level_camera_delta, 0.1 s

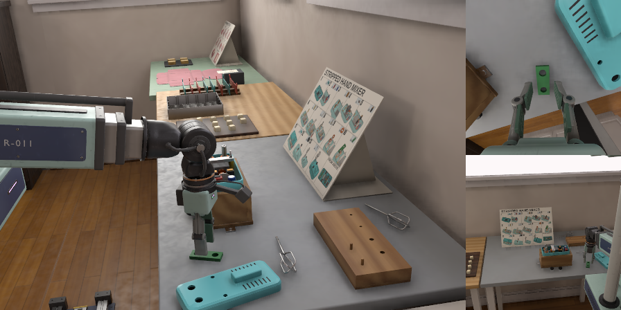R -87 525 853, 0 100 0, -23 0 -97, 40. Base. Camera 562, -2 36 93, 100 5 0

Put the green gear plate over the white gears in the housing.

R501504501500500500500 B500500500
